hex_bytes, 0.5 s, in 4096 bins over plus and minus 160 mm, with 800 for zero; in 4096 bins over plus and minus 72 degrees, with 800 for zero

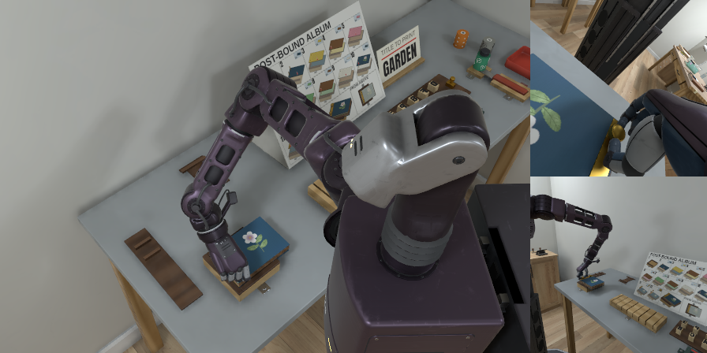R -66 1037 594, 0 100 0, 63 0 -78, 7, tips 14 25 90, 15 51 91, 6 37 57, -8 34 51, -17 33 47. Base. Camera 1895, 0 77 64, 100 0 0

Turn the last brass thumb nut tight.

8057E87FD8047FAE66FFF8008008008008008008008017E38017FE7E47F48017DD800800800
